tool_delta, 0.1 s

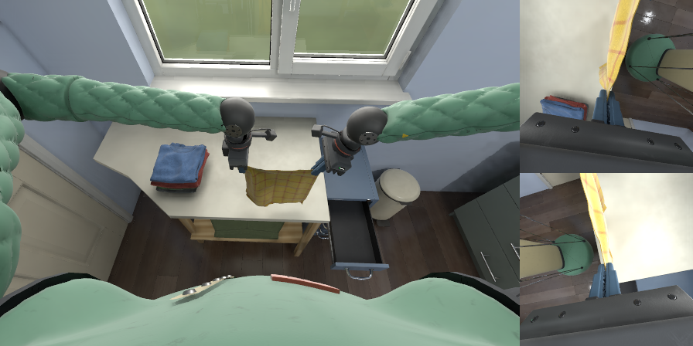R 169 572 369, -37 93 1, 4 0 100, 2. L -55 571 378, 0 100 0, -4 0 -100, 2. Base. Head 0 57. Camera 1637, 0 85 53, 100 0 0

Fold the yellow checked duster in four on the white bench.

R500500500500500500498 L500500500500500500498 B500500500 E500500
